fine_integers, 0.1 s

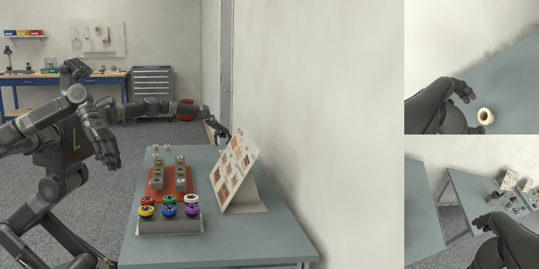R 474 -430 321, 0 0 -100, 88 -47 0, 96, tips 15 -12 123, 21 106 124, 4 106 125, -13 107 122, -28 104 102. L 597 649 78, 0 0 -100, -86 -51 0, 50, tips 15 -14 124, 24 -79 125, 6 -79 125, -10 -40 66, -22 -39 60. Base. Camera 1073 -1406 706, -27 93 -26, 96 28 -1
47405,-43020,32119,-26911,-16127,14,9600,1495,-1204,12306,2111,10565,12424,395,10633,12532,-1254,10668,12163,-2815,10436,10223,59710,64889,7843,-27303,15463,53,4997,1497,-1441,12441,2355,-7939,12516,592,-7936,12509,-1003,-4038,6586,-2151,-3884,5951,0,0,0

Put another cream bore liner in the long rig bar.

47399,-43009,32120,-26911,-16128,16,9600,1492,-1200,12307,2112,10562,12425,393,10631,12533,-1256,10665,12164,-2816,10434,10224,59717,64927,6354,-27337,15485,16,5047,1507,-1389,12441,2353,-7983,12515,590,-7943,12507,-1007,-4045,6592,-2127,-3880,5954,-13,-1,-2
